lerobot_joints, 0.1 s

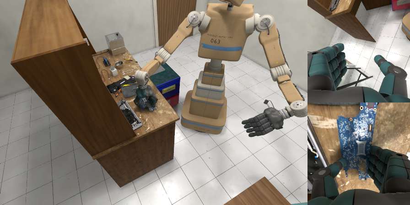R joints 41 37 59 -147 101 41, 609 -473 30, 0 0 -100, -68 73 0, 72, tips 0 -53 180, 43 45 184, 14 45 184, -14 45 184, -43 45 184. L joints 33 33 61 82 -84 -36, 638 255 53, 23 -76 -61, -79 23 -58, 93, tips 0 65 181, 43 -55 184, 14 -55 184, -14 -55 184, -43 -55 184. Torso joints 456. Camera 1354 -89 953, -62 -26 -74, -32 95 -7
{"right_j1.pos": 41.3, "right_j2.pos": 36.7, "right_j3.pos": 58.8, "right_j4.pos": -147.2, "right_j5.pos": 101.3, "right_j6.pos": 40.6, "right_grip.pos": 46, "right_thumb_x.pos": 0.0, "right_thumb_y.pos": -53.4, "right_thumb_z.pos": 180.3, "right_index_x.pos": 42.7, "right_index_y.pos": 44.7, "right_index_z.pos": 183.9, "right_middle_x.pos": 14.2, "right_middle_y.pos": 44.7, "right_middle_z.pos": 183.9, "right_ring_x.pos": -14.2, "right_ring_y.pos": 44.7, "right_ring_z.pos": 183.9, "right_little_x.pos": -42.7, "right_little_y.pos": 44.7, "right_little_z.pos": 183.9, "left_j1.pos": 33.2, "left_j2.pos": 32.6, "left_j3.pos": 61.5, "left_j4.pos": 81.7, "left_j5.pos": -84.0, "left_j6.pos": -35.6, "left_grip.pos": 60, "left_thumb_x.pos": 0.0, "left_thumb_y.pos": 64.6, "left_thumb_z.pos": 181.0, "left_index_x.pos": 42.7, "left_index_y.pos": -54.5, "left_index_z.pos": 183.9, "left_middle_x.pos": 14.2, "left_middle_y.pos": -54.5, "left_middle_z.pos": 183.9, "left_ring_x.pos": -14.2, "left_ring_y.pos": -54.5, "left_ring_z.pos": 183.9, "left_little_x.pos": -42.7, "left_little_y.pos": -54.5, "left_little_z.pos": 183.9, "t1.pos": 455.6}

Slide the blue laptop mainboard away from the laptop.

{"right_j1.pos": 43.5, "right_j2.pos": 33.5, "right_j3.pos": 57.8, "right_j4.pos": -149.9, "right_j5.pos": 101.8, "right_j6.pos": 39.2, "right_grip.pos": 36, "right_thumb_x.pos": 0.0, "right_thumb_y.pos": -48.8, "right_thumb_z.pos": 180.2, "right_index_x.pos": 42.7, "right_index_y.pos": 41.8, "right_index_z.pos": 183.6, "right_middle_x.pos": 14.2, "right_middle_y.pos": 41.8, "right_middle_z.pos": 183.6, "right_ring_x.pos": -14.2, "right_ring_y.pos": 41.8, "right_ring_z.pos": 183.6, "right_little_x.pos": -42.7, "right_little_y.pos": 41.8, "right_little_z.pos": 183.6, "left_j1.pos": 32.8, "left_j2.pos": 27.3, "left_j3.pos": 61.4, "left_j4.pos": 80.3, "left_j5.pos": -81.8, "left_j6.pos": -44.1, "left_grip.pos": 47, "left_thumb_x.pos": 0.0, "left_thumb_y.pos": 54.6, "left_thumb_z.pos": 181.0, "left_index_x.pos": 42.7, "left_index_y.pos": -42.6, "left_index_z.pos": 183.9, "left_middle_x.pos": 14.2, "left_middle_y.pos": -42.6, "left_middle_z.pos": 183.9, "left_ring_x.pos": -14.2, "left_ring_y.pos": -42.6, "left_ring_z.pos": 183.9, "left_little_x.pos": -42.7, "left_little_y.pos": -42.6, "left_little_z.pos": 183.9, "t1.pos": 455.7}
